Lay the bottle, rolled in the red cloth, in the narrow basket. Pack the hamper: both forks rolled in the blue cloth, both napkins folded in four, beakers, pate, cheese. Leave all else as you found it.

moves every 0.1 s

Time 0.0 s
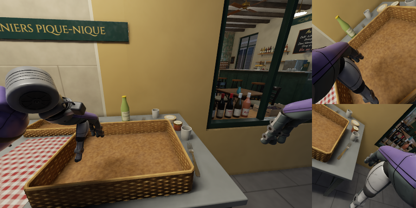C517 R559540292500600500509500600096t515488623i521606624m504606625r487607622e618525237 L447560332500600500491500400096t515512623i521394624m504394625r488393622e389550272 E505517

hold
E501510
E502535
E503564
E504583
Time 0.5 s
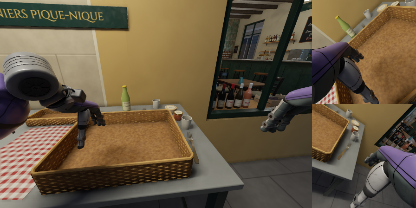C521 R559538292500600500509500600096t515488623i521606624m504606625r487607622e618523236 L447559332500600500491500400096t515512623i521394624m504394625r488393622e389548272 E505522

E504578
E503553
hold
hold
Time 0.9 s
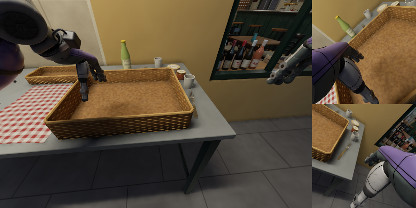C539 R560531293500600500510500600096t515488623i521606624m504606625r487607622e618516237 L448551334500600500490500401096t515512623i521394624m504394625r488393622e390541275 E506540

hold
hold
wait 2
E502499
E518497
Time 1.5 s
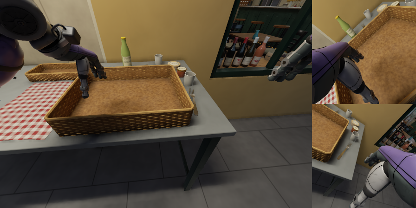C540 R561530292500600500511500599096t515488623i521606624m504606625r487607622e618516236 L449551334500600500489500401096t515512623i521394624m504394625r488393622e390540276 E506540

E547494
E582490
E610487
E625485
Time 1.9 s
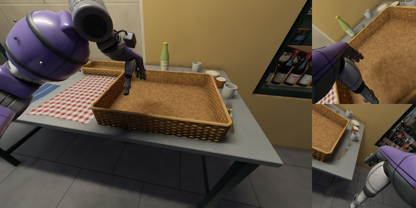C537 R579531267500600500544500590096t515488623i521606624m504606625r487607622e614516194 L488552344500600500456500410096t515512623i521394624m504394625r488393622e413541309 E526538

E622485
E602487
E569491
hold
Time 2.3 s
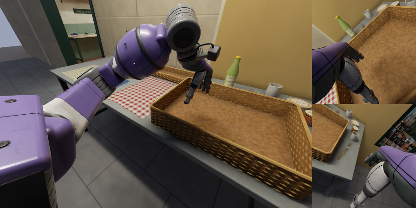C534 R588532232500600500575500566096t515488623i521606624m504606625r487607622e592518151 L534553339500600500425500434096t515512623i521394624m504394625r488393622e451543335 E549535

hold
hold
hold
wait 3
E489507
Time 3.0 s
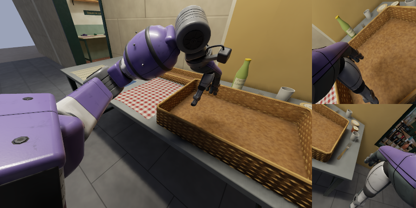C534 R588533227500600500579500562096t515488623i521606624m504606625r487607622e588518147 L540553337500600500421500438096t515512623i521394624m504394625r488393622e457543338 E552534

E464524
E429547
E397569
E374584
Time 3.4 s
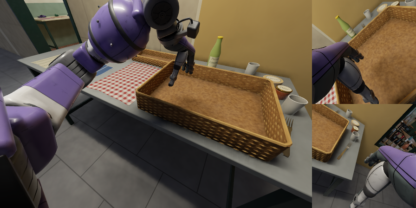C543 R585529250500600500562500579096t515488623i521606624m504606625r487607622e604514171 L513550345500600500438500422096t515512623i521394624m504394625r488393622e432539326 E538543

E366589
E373584
E397568
E432545
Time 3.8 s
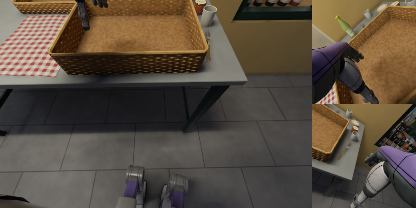C564 R561522297500600500511500599096t515488623i521606624m504606625r487607622e618507241 L450543340500600500488500401096t515512623i521394624m504394625r488393622e391532282 E507564

hold
hold
hold
hold
